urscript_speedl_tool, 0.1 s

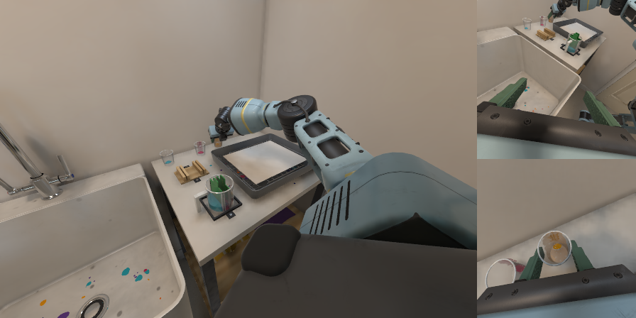R -107 349 763, -27 73 63, 92 -1 40, 50. L -308 240 4, 34 50 80, 92 -1 -39, 110. Base. Head -58 32. Camera 405, 0 52 85, 100 0 0

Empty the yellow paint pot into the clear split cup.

speedl(in_tool([-0.021, -0.003, 0.025, 0.00, 0.00, 0.00]), a=5) # right
rq_move(147) # right
speedl(in_tool([0.000, 0.000, 0.000, 0.00, 0.00, 0.00]), a=5) # left
rq_move(0) # left
set_base([0.000, 0.000, 0.00])
set_head([0.00, 0.00])
